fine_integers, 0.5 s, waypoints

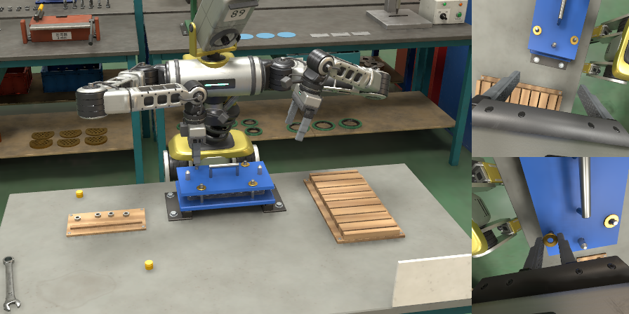R 255 -83 130, 0 0 -100, 100 2 0, 27. L 312 202 233, 1 -31 -95, -100 -1 0, 110. Base. Camera 1961 -243 1002, -88 14 -45, 16 99 1
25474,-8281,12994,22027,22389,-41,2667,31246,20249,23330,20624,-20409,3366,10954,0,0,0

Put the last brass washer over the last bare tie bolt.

25462,-8262,11991,22022,22390,-43,0,31242,20256,23329,20625,-20404,3365,10954,-9,0,-1
